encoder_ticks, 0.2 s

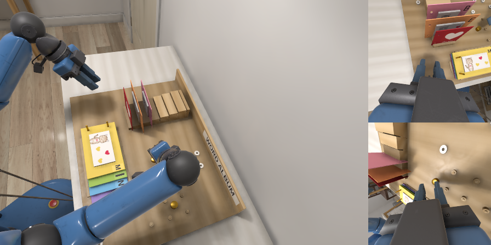R joints -10 24 87 36 -105 -2, 550 -8 65, -6 56 -82, 37 -75 -54, 25. L joints 27 -9 141 26 -105 -34, 415 282 124, 54 -20 -82, -34 -94 0, 24. Torso joints 622. Base. Camera 444 -284 692, 30 49 -82, 93 -34 14
1938,2322,3035,2456,849,2029,25,2358,1945,3651,2344,856,1657,24,622,0,0,2048

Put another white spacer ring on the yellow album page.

1882,2378,2978,2296,881,1992,25,2359,1945,3651,2344,856,1657,24,622,0,0,2048
